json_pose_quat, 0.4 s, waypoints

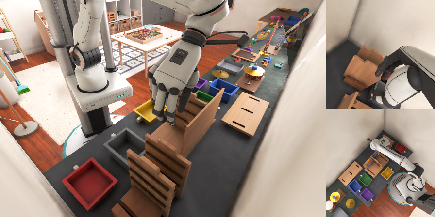R 668 80 293, 0 2 -100, 27 -96 -1, 38, tips 21 36 177, 34 96 178, 9 96 178, -14 58 94, -30 56 85. Base. Camera 937 -184 632, -59 47 -66, 58 81 6
{"arm": {"position": [0.668, 0.080, 0.293], "rotation": [0.008, -0.991, -0.135, -0.003], "gripper": 0.038, "thumb": [0.021, 0.036, 0.177], "index": [0.034, 0.096, 0.178], "middle": [0.009, 0.096, 0.178], "ring": [-0.014, 0.058, 0.094], "little": [-0.030, 0.056, 0.085]}, "base": [0.000, 0.000, 0.000]}

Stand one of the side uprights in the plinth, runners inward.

{"arm": {"position": [0.740, -0.060, 0.282], "rotation": [0.002, -0.991, -0.137, 0.000]}}
